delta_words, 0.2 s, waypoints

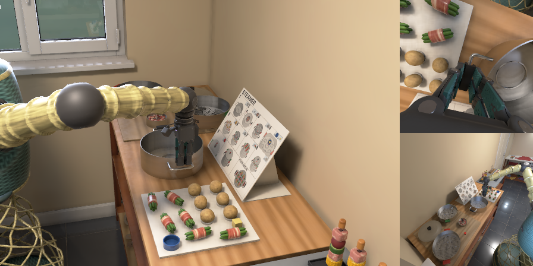R -36 809 1383, 0 100 0, -28 0 96, 21. Base. Camera 927, 1 45 89, 100 -3 0

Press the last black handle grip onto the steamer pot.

R down 4 tipaway 0 close 12 B500500500
